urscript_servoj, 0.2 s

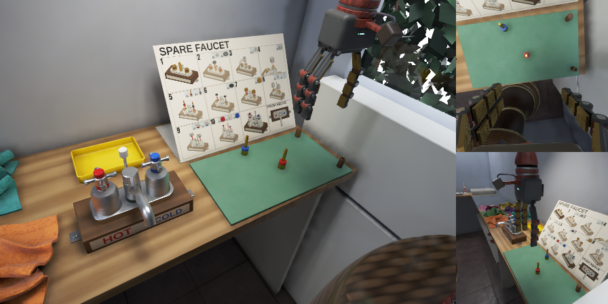R joints 7 11 25 109 -1 34 -21, 512 -60 1090, 1 -1 -100, 25 -97 1, 99. Torso joints 380. Camera 57 256 1350, 76 -20 -62, -19 -98 9
servoj([0.1206, 0.1992, 0.4301, 1.9106, -0.0153, 0.5882, -0.3654])
rq_move(65)
set_torso([0.380])

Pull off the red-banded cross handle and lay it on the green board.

servoj([0.0116, 0.1771, 0.4412, 1.9375, -0.0032, 0.5777, -0.3710])
rq_move(142)
